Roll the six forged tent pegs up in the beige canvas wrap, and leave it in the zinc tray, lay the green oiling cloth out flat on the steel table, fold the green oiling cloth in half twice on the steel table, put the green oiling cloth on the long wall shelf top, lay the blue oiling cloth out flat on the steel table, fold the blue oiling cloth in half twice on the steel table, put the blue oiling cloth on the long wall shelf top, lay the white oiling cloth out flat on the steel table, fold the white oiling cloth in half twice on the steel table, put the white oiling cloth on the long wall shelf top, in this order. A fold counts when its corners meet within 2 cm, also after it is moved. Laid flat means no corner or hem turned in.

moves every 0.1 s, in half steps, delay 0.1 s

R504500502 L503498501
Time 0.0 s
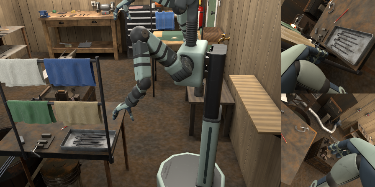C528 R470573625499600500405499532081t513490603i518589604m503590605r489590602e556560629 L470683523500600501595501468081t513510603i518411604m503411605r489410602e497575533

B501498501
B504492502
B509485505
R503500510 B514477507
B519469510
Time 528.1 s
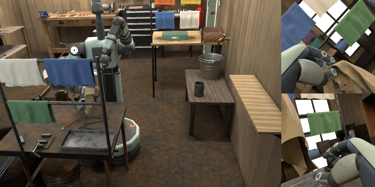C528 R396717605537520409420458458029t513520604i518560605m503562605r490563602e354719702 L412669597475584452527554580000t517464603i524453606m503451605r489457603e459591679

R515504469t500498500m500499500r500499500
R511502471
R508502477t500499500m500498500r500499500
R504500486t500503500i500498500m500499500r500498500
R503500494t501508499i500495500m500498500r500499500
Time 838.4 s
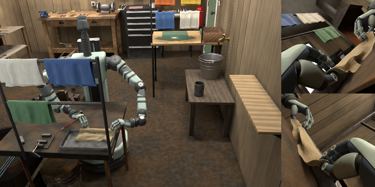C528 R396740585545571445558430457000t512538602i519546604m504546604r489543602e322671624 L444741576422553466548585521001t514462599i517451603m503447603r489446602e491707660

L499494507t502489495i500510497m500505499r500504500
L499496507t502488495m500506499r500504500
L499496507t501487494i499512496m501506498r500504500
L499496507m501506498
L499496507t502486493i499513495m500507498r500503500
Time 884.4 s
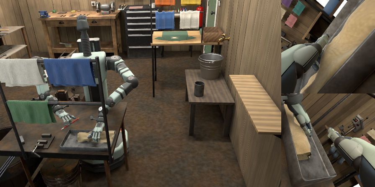C528 R372730575530589464556454432000t554580567i519567588m504571593r489566589e319640633 L420749557495594467514534593000t554419567i519433588m504429593r489434589e477687641

R499498503 L511472475
L513468479
L519470485498502501500
L521474493500506500500
L523478496500510500500
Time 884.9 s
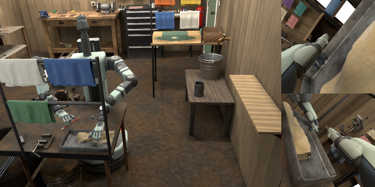C528 R372730575530589464556454432000t554580567i519567588m504571593r489566589e319640633 L423743552495594466515534593000t554419567i519433588m504429593r489434589e476684640

L524480498500512500500
L528482500500514500500
L528480500500516500500
L532482500500514500500
L535482501498514501500
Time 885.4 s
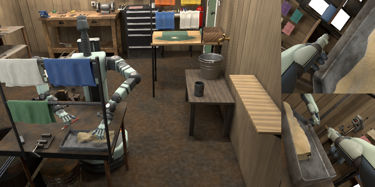C528 R372730575530589464556454432000t554580567i519567588m504571593r489566589e319640633 L431738551490594468527534590000t554419567i519433588m504429593r489434589e483680644

L535484501498516501500
L538486502500516500500
L538488502500514500500
L536490503500512500500e512502509
L527492503500510500500e507506505
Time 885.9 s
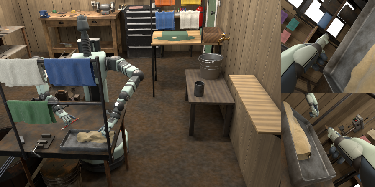C528 R372730575530589464556454432000t554580567i519567588m504571593r489566589e319640633 L440734550486594469539534585000t554419567i519433588m504429593r489434589e488678647

L518494504500506500500
L508496502
L504498502
hold
hold
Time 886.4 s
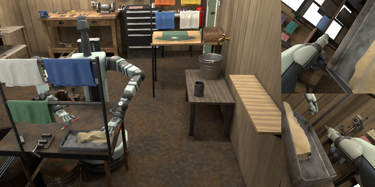C528 R372730575530589464556454432000t554580567i519567588m504571593r489566589e319640633 L443734551485594469542534584000t554419567i519433588m504429593r489434589e489678648

hold
L495498503
L490500503500498500500
L481502504500496500500
L475506505500494500500
L469508506500492500500
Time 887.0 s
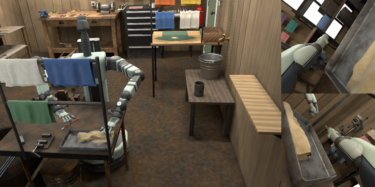C528 R372730575530589464556454432000t554580567i519567588m504571593r489566589e319640633 L440735551486594469539534585000t554419567i519433588m504429593r489434589e488678648

L465508508500490500500
L466510510500490500500
L466512510500490500500
L466512510500488500500
L467512512499490498500
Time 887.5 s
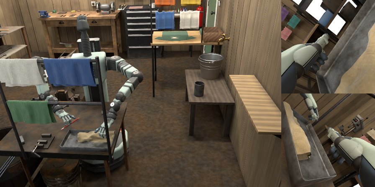C528 R372730575530589464556454432000t554580567i519567588m504571593r489566589e319640633 L431738553489594468530534589000t554419567i519433588m504429593r489434589e485680645

L469512511499490498500
L467514512500490500500
L470514512500490500500e480516489
L468516513500490500500e481520490
L468518516500490500500
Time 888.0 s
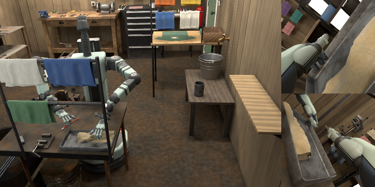C528 R372730575530589464556454432000t554580567i519567588m504571593r489566589e319640633 L424742555492594467523534591000t554419567i519433588m504429593r489434589e482682643

L466520517500492500500
L470520519500492500500
L474518519500492500500
L483516519500492500500
L489512518500494500500
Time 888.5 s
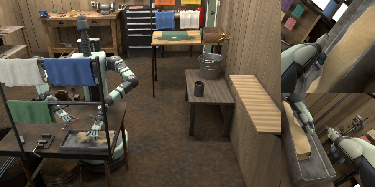C528 R372730575530589464556454432000t554580567i519567588m504571593r489566589e319640633 L416747560494594467516534593000t554419567i519433588m504429593r489434589e477686641

L495508516
L500506516
L503504517
L503502517
L502500515
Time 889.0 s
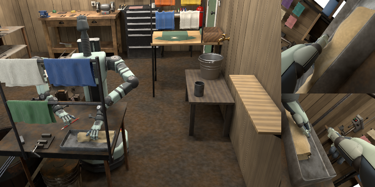C528 R372730575530589464556454432000t554580567i519567588m504571593r489566589e319640633 L416749564495594467514534593000t554419567i519432588m504429593r489434589e478687642

L501500513
L501500511
L501500511
L501500511i500502499
hold
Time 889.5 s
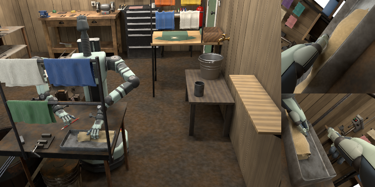C528 R372730575530589464556454432000t554580567i519567588m504571593r489566589e319640633 L416750566495594466514534593000t554419567i519430589m504429593r489434589e479687643

Li500504499m500501500
L500500504
Li500505499
hold
hold
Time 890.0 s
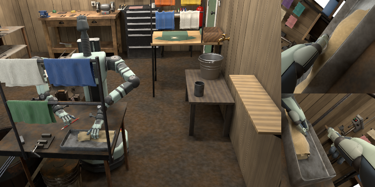C528 R372730575530589464556454432000t554580567i519567588m504571593r489566589e319640633 L416750567495594467514534593000t554419567i519432588m504429593r489434589e480687643

L500498504
L500496504i500504500
L500494504e501506502
L500490504
L501488506
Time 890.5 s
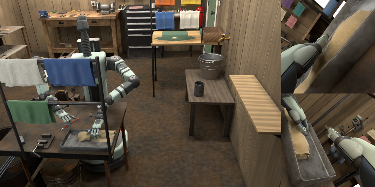C528 R372730575530589464556454432000t554580567i519567588m504571593r489566589e319640633 L416749567495594467514534593000t554419567i519433588m504430593r489434589e480687643

L500486509
L500488509i501501499
L500488509i500498500
L501490511i500497500
L501492513
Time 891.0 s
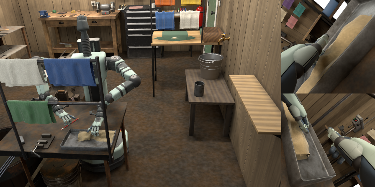C528 R372730575530589464556454432000t554580567i519567588m504571593r489566589e319640633 L416746569495594467514534593000t554419567i520434588m504430593r489434589e482686644

L502494515
L502496515
L502498515
L502498515
L502498515
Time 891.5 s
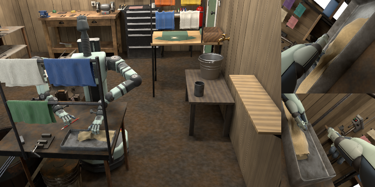C528 R372730575530589464556454432000t554580567i519567588m504571593r489566589e319640633 L417745572495594467514534593000t554419567i520433588m504430593r489434589e483686645

L501498513
L500498509
hold
hold
L499500503
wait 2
